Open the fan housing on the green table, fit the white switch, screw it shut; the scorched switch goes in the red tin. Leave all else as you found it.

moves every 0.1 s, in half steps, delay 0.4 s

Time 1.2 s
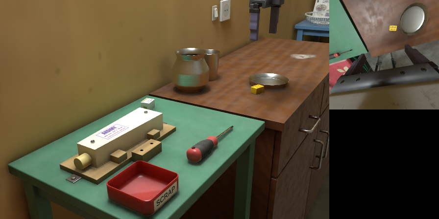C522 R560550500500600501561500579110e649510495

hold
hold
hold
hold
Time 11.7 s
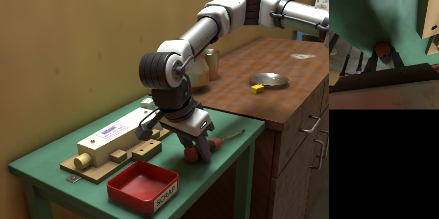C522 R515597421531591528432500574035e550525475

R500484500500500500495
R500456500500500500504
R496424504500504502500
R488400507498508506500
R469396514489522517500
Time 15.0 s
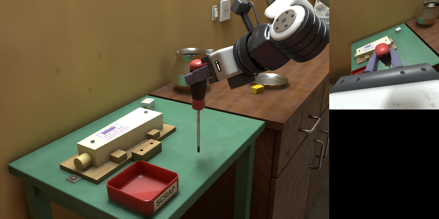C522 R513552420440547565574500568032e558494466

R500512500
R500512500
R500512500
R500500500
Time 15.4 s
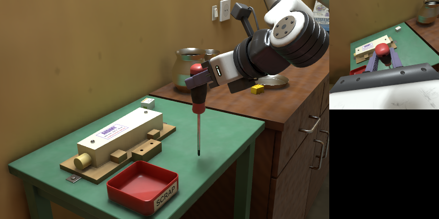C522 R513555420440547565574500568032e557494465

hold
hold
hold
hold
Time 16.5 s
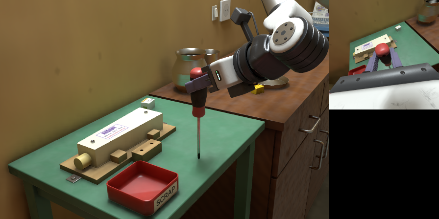C522 R513556420440547565574500568032e556495465

R500518500473502475500
R502518502468502470500
R502518500468500470500
R502518500469500472500
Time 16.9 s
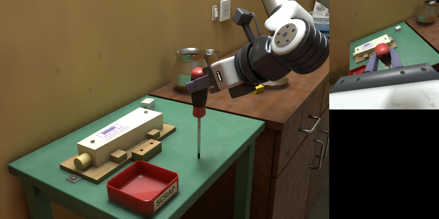C522 R513556419441548565574500568033e556495466

R502518498470500470500
R500518498470500470500
R500518496467500472500
R502518494467500472500
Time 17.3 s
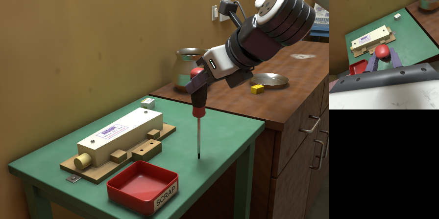C522 R513557419449566555574500567032e561499473

R502516494467500474500
R502516494467500474500
R502516494465500472500
R502516494465500472500
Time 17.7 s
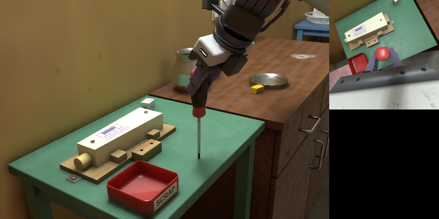C522 R514558419463583542574499567032e565506480

R504516494467500472500
R504516492467500474500
R504516492467500474500
R502516494477500483500
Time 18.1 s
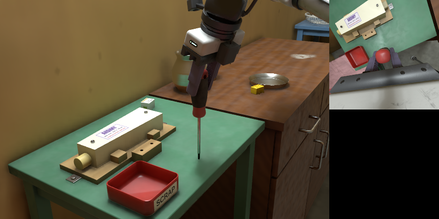C522 R515559418482596522574499567032e568515485

hold
R500514496494500498500
hold
R500514498496500498490
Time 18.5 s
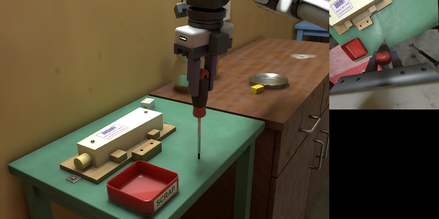C522 R516559417498600503574499567032e568522487

R500502500e508492502
R500488500e516468501
R500468500e514458497
R500452500e506462492
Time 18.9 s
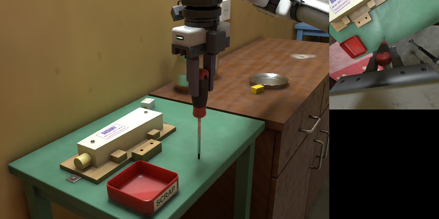C522 R516559417499600502574499567031e568522487

R500464498
hold
hold
hold
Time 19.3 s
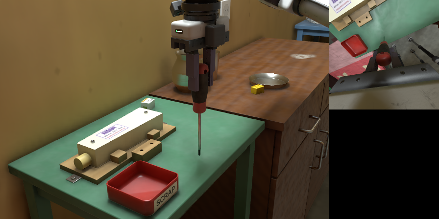C522 R516554417500600500574500567031e570515486

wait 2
R500472502
R496444504500504500500
R485430515500524500500
R472440531500550500500
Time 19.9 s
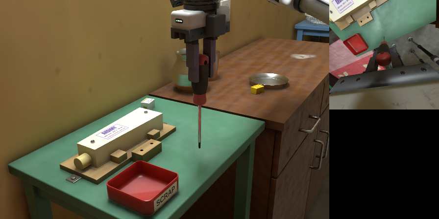C522 R516552417500600500574500567031e570514486

R457462550500580500500
R447484561500598500500
R442498567502608500500
R442502569502610500500
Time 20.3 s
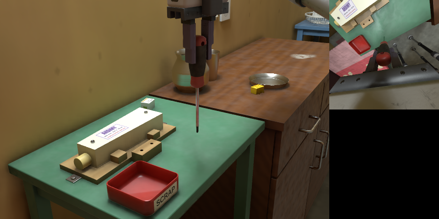C522 R514542419500600500581500559031e570510484

R440500569502612500500e498486492
R440500569502610502500e488500493
R440502567502610500500
R442502565502608500500
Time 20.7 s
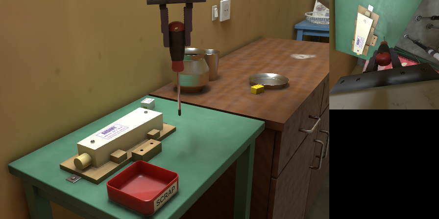C522 R502538433501600500599499485031e574501482

R451498555502594502500e481500489
R462498544502572502500e478516497
R479500527500542500500
R491502510500516500500
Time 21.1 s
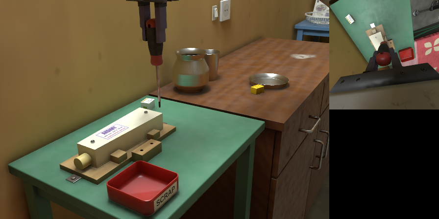C522 R490538447501600500560499420031e571499480

hold
hold
R500500500500528500500
R500502498500558500500
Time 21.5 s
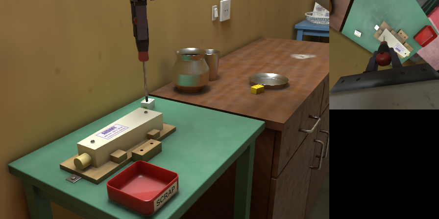C522 R485538453500600500529500404031e568501479

R500504498500590500500e500498500
R500504498500608500500e500502502
R500506500500618500500e500504502
R502506500500620498500e500502500
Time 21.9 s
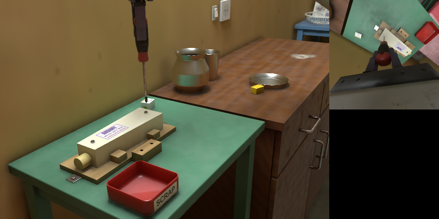C522 R485539453500600500510500401031e569500479

R500504498500620498500e500498498
R500504498502620500500e498504502
R500504498502620500500
R500506498500620500500e500508504
